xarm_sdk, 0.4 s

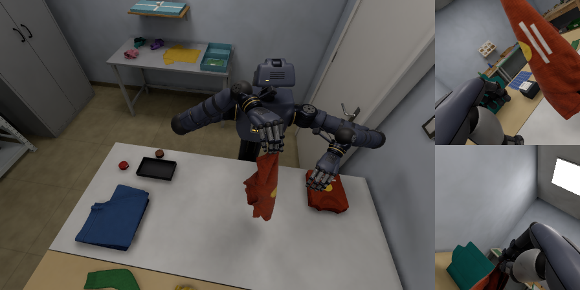R 534 -32 1442, 62 35 -70, 61 35 71, 0, tips 14 41 125, 21 51 126, 2 47 125, -13 47 121, -28 48 109. L 479 174 1183, 35 -23 -91, -76 49 -42, 60, tips 15 -9 125, 21 -84 125, 4 -84 125, -12 -85 121, -27 -87 110. Base. Camera 917 -181 1908, -63 -5 -78, -10 99 2
right.set_servo_cartesian([533.6, -31.8, 1442.2, 134.8, 0.1, 119.9])
right.set_gripper_position(0)
right.move_thumb(14.4, 40.9, 124.5)
right.move_index(20.9, 50.7, 125.7)
right.move_middle(2.3, 46.8, 125.2)
right.move_ring(-12.7, 47.2, 121.2)
right.move_little(-27.6, 48.5, 109.3)
left.set_servo_cartesian([479.0, 174.1, 1182.7, -155.3, 0.0, -122.8])
left.set_gripper_position(531)
left.move_thumb(14.7, -9.3, 124.5)
left.move_index(21.2, -84.3, 125.4)
left.move_middle(4.2, -84.3, 125.4)
left.move_ring(-12.3, -85.0, 121.2)
left.move_little(-27.2, -86.7, 109.6)
base.move(0.0, 0.0, 0.0)

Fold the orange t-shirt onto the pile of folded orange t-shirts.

right.set_servo_cartesian([534.1, -29.7, 1441.6, 134.9, 0.1, 119.8])
right.move_thumb(19.8, 75.5, 106.3)
right.move_index(19.0, 29.7, 115.7)
right.move_middle(5.0, 37.6, 119.8)
right.move_ring(-12.7, 47.0, 121.1)
right.move_little(-27.5, 48.4, 109.3)
left.set_servo_cartesian([479.3, 176.4, 1182.5, -155.2, -0.1, -122.8])
left.set_gripper_position(529)
left.move_thumb(14.8, -9.4, 124.5)
left.move_index(21.1, -84.5, 125.4)
left.move_middle(4.3, -84.8, 125.4)
left.move_ring(-12.2, -84.2, 122.1)
left.move_little(-27.1, -86.7, 109.6)
base.move(-15.9, 0.5, -3.5)
